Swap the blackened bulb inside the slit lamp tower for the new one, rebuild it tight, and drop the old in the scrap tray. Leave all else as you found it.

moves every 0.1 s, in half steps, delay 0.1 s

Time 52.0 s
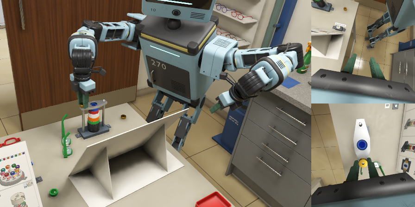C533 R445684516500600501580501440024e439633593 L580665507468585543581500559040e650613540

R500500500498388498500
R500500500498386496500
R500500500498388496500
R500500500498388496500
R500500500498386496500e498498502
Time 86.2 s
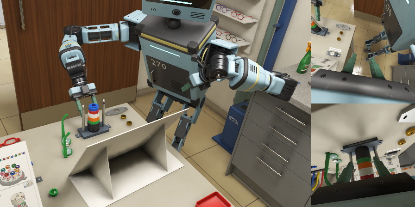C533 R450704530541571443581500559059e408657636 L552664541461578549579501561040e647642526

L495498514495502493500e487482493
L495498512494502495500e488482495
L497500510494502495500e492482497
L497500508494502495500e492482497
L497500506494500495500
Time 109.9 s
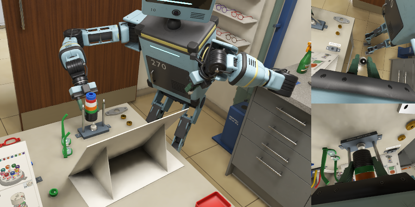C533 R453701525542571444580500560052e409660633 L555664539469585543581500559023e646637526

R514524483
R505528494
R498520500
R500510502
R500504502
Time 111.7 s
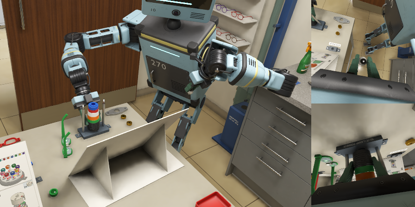C533 R456710522542571443580500559052e412664628 L555664539469585543581500559023e646638526

R500506500
R500510500
hold
R500504500
hold
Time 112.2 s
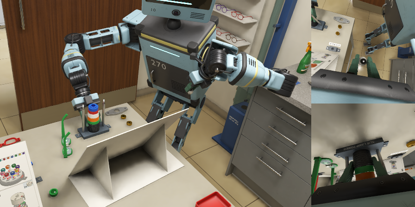C533 R456712523542570443581500559052e412665629 L555664539469585543581500559023e646638526

hold
R500498500500500500500
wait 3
R500500500500500500510
R500500500500500500507
hold
hold
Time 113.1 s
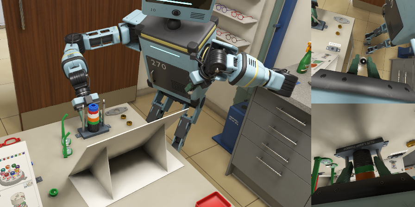C533 R456712522542570443581500559059e412665629 L555664539469585543581500559023e646638526

R495496506
R488482517
R479466530
R472454539
R471444547502494504500
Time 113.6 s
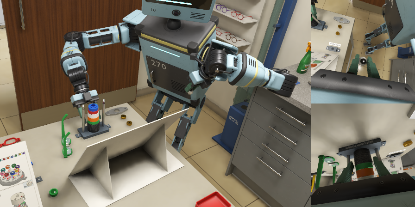C533 R453708526542570443581500559059e410663633 L555664539469585543581500559023e646638526

R480440562503482510500
R499450568504464519500
R530476563505442531500
R555498556506428541500e505472470
R563508553508422543500e508470457
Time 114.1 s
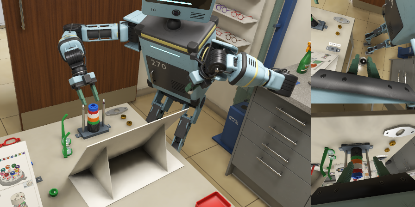C533 R451696542544578456562509578059e407656641 L555663539469585543581500559023e646638526

R561508554507420545500e513470447
R557508554507422545500e516472445
R553504552508424543500e520470444
R553506552510424543500e527468436
R548514545508428541500e528472439
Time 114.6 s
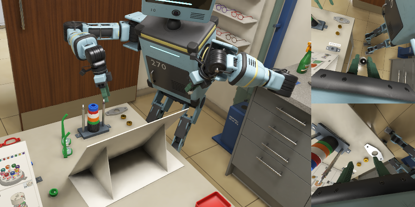C533 R467698557526596489488515598059e410648628 L555664539469585543581500559023e646638525

R542536538506436537500
R529548527505454527500
R515548514503478512500
R506538505500494504500
R500520502500498500500
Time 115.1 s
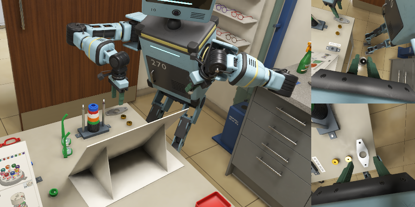C533 R477708565500600500440500580059e417647615 L555664539469585543581500559023e646638526

R500508500
hold
hold
hold
R500524500
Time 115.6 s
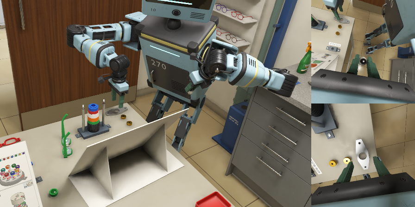C533 R477710565500600500440500580059e417648615 L555664539469585543581500559023e646637526

R500548498
R500554498500502500500
R500544498
R500526498
R500510498500500500473
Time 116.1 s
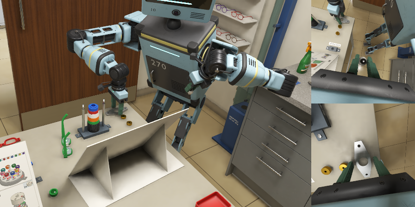C533 R477721565500600500441500580059e418654614 L555664539469585543581500559023e646638526

hold
hold
hold
R500496502
R500478502
R500456500
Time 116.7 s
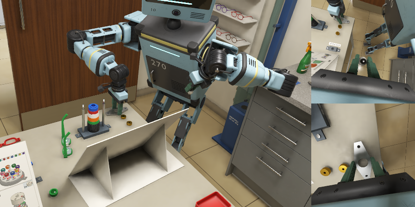C533 R477721565500600500440500580043e417654614 L555664539469585543581500559023e646638526

R500430498e496456504
R500412500e498444504
R500396500
R500390500
R497386492
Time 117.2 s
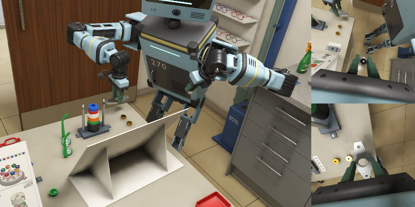C533 R477701565500600500441500580043e417643615 L555664539469585543581500559023e646637526

R492392483
R478406458500500500500
R465428430e520462482
R455458411
R452484403
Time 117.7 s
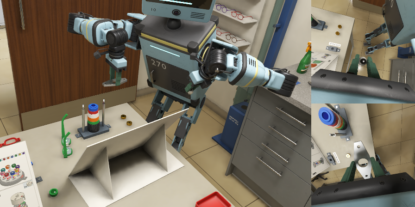C533 R472675556500600500441500580043e421630613 L555664539469585543581500559023e646637526

R448496398
R450500402498500500500
R456502415
R465506430
R475516453
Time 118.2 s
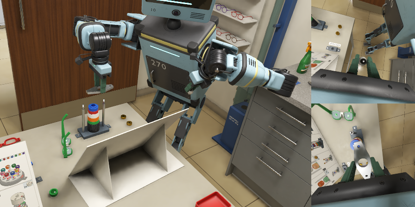C533 R459672530501600501441500580043e430631601 L555664539469585543581500559023e646638526

R487528474
R495534489
R498530498
R500520500
R500512500
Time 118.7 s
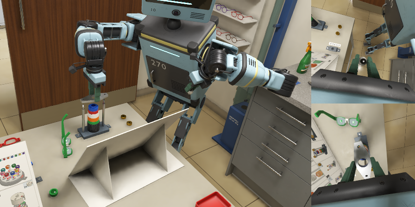C533 R456678524500600500441500580043e433634597 L555664539469585543581500559023e646638526

hold
R500504500
hold
hold
hold
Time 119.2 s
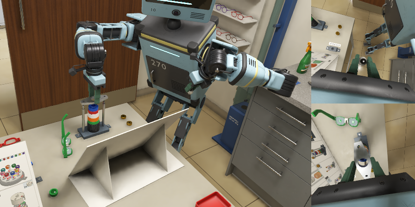C533 R456680523500600500441500580043e433635597 L555664539469585543581500559023e646638526

R498500500
R496504500
R496508500
R498510500
R500510500
R500512500
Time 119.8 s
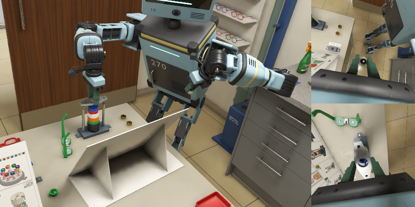C533 R455682523500600500440500580043e433636597 L555664539469585543581500559023e646638526

R502510498500502500500
R502508498
R500506500
hold
R498504502
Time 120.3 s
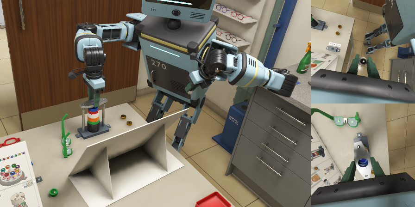C533 R455684523500600500441500581043e433637597 L555664539469585543581500559023e646638526

R498504504
R498508504
R498512502
R500516502
R500522502
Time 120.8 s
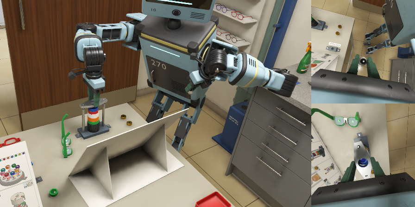C533 R455684523500600499441501581043e432637598 L555664539469585543581500559023e646638526

R498500500500500500500
R498500500502500500500
hold
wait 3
R500500502
R500498502
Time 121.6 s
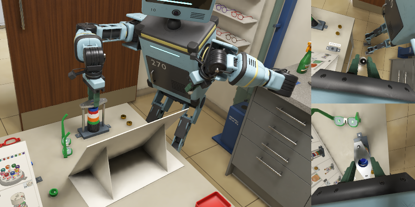C533 R455684523500600500441500581043e432637597 L555664539469585543581500559023e646638526

R502498504
hold
R500500502
hold
R502502504
R500504502
hold
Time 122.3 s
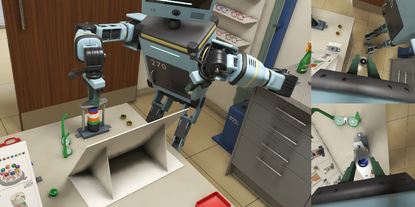C533 R455684523500600499441501580043e432637598 L555664539469585543581500559023e646638526

R498504502
R496506500
R498510502
R500514502
R500518502
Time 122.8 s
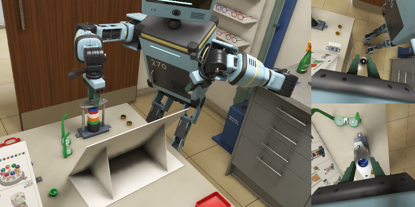C533 R455685523499600499441501580043e432637598 L555664539469585543581500559023e646638526

R500518502
R500510502
hold
hold
R500490502
R500470502
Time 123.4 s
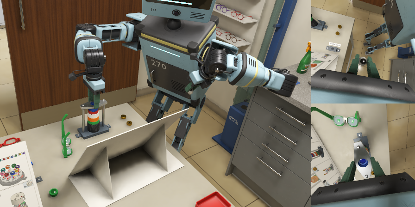C533 R455686523500600499441501581043e432638598 L555664539469585543581500559023e646638526

R500446504
R505440513
R523458547
R542482581
R550496602502500500500
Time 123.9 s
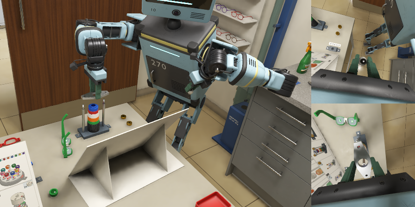C533 R457675528500600500441500581043e431633600 L555664539469585543581500559023e646638526

R555502608502500500500
R557508610e465496547
R556516606e472496541
R547546589
R535580568
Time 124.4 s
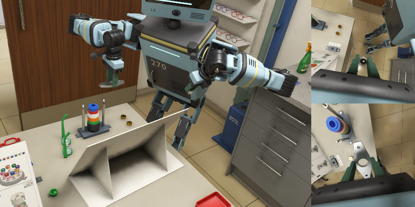C533 R472676556500600499441500581043e420632613 L555664539469585543581500559023e646638526

R518606538
R507618515
R502618502500500500500e498558496
R502608500e500552498
R502586500e502544498
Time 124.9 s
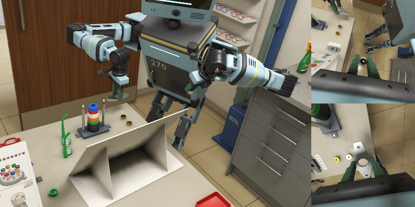C533 R477704566500600500441500581043e417646615 L555664539469585543581500559023e646638526

R500566500e502534498
R500548500
R500532500
R500516500
hold
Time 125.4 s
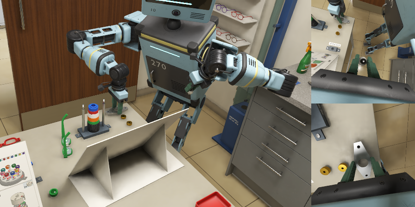C533 R477721566500600500441500580043e417655615 L555663539469585543581500559023e646638526

hold
R500500500500500500500
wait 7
R500500500500500500516
hold
hold
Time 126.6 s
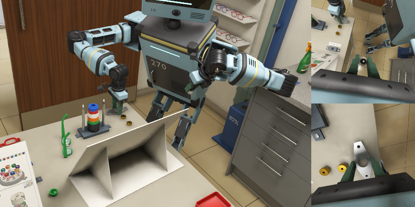C533 R477721566501600500441500581059e417656615 L555664539469585543581500559023e646638526

hold
hold
R500488500
R500470498500500502500
R500456480
R501450454500500500497
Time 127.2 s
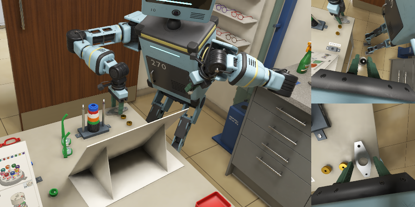C533 R477718565500600500441500581059e417654615 L555664539469585543581500559023e646638526

R501442432
R500436422
R492430419
R484426420
R473428427
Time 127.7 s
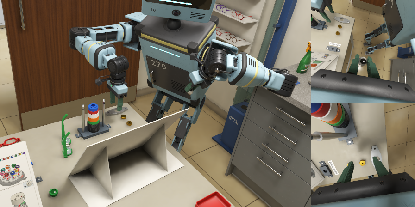C533 R476702548500600500441500581056e424646605 L555664539469585543581500559023e646638525

R461428434
R448428440
R437430445500500500500
R438438454
R446448462
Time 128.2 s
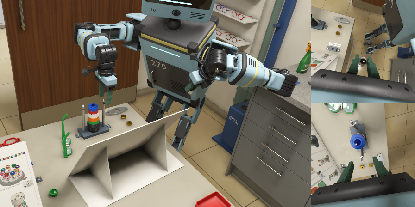C533 R464682530500600500441500581056e431637599 L555664539469585543581500559023e646638525

R460474474498500500500
R480506484
R491520493
R496512498
hold
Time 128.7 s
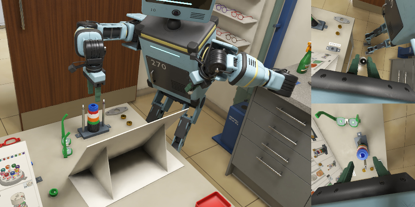C533 R455677523500600500441500581056e433635597 L555664539469585543581500559023e646638526

hold
R500516498
R500534498
R500546498
R498546496
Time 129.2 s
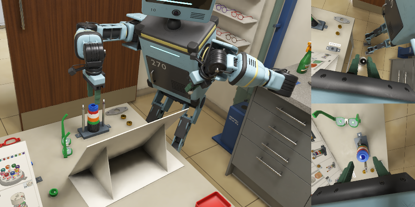C533 R455681523500600500441500581056e433637597 L555664539469585543581500559023e646638526

R500538498e498512500
R500526498
R500514500
R500510500502500500500
hold
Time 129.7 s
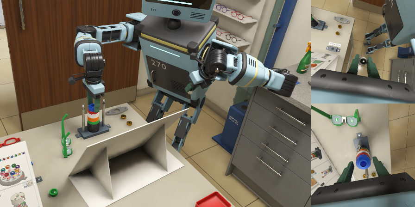C533 R455690523500600500441500581056e432640597 L555664539469585543581500559023e646638526

hold
hold
R500500500500500500476
hold
hold
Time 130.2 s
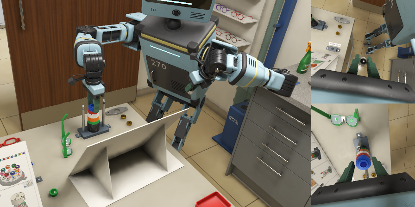C533 R455690523500600501441499581045e433641597 L555664539469585543581500559023e646638526

hold
hold
hold
R500500500500500500490
hold
hold
hold
R500500502
R500500504
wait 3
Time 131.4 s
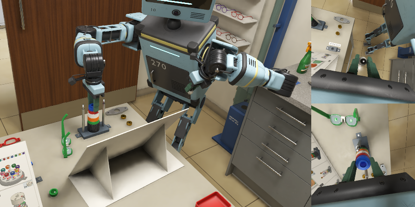C533 R455690523500600501441499581040e432641597 L555664539469585543581500559023e646638526

hold
R500500500500500500516
hold
hold
hold
R500486500
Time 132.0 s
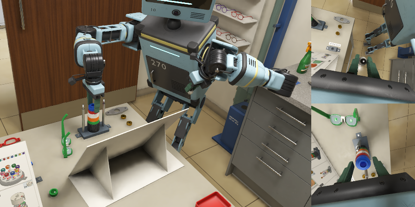C533 R455690523500600501441499581056e432641597 L555664539469585543581500559023e646638526

R500462500
R508452503
R519462512
R539492528
R562528545
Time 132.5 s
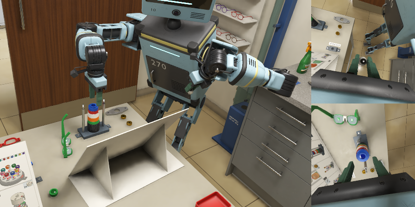C533 R458682525500600500441500581056e433637597 L555664539469585543581500559023e646638526

R574554562
R571562572500500502500
R558564584
R541564595
R520560597500502498500e461524544
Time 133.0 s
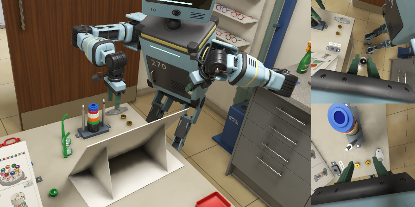C533 R476697544499600500441499581056e427642602 L555664539469585543581500559023e646638526

R507556593
R500544578
R500532558
R500518536
R501508514
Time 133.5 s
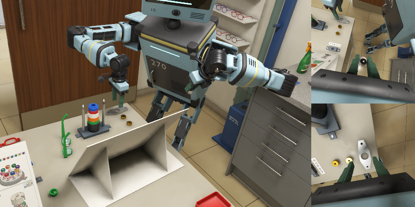C533 R477709565500600500441500581056e418649614 L555663539469585543581500559023e646638526

R500504504
hold
hold
hold
R500526498
R500550498
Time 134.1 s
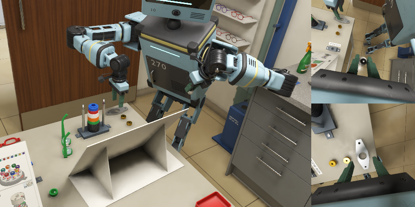C533 R477709566500600500441500581056e417649615 L555664539469585543581500559023e646638526

R500554498
R500546498
R500528500
R500512500500500500476
hold
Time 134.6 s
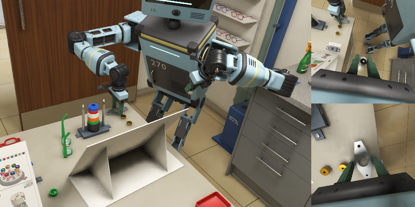C533 R477721566500600500441500581056e418656615 L555664539469585543581500559023e646638526

hold
hold
R498496500
R496480498
R491460491
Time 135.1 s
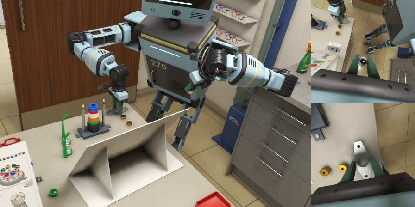C533 R477721565500600500441500581043e417655615 L555664539469585543581500559023e646638526

R480440480e498460500
R469428467
R460416458
R454410455
R454408455
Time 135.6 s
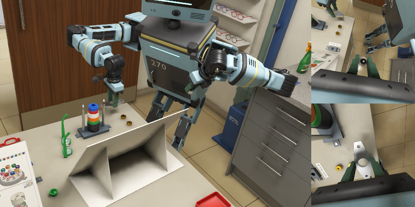C533 R471705559500600500441500581043e417647615 L555664539469585543581500559023e646638525

R454408455
R455406453
R455408453e517450488
R453408451500498500500
R457414447
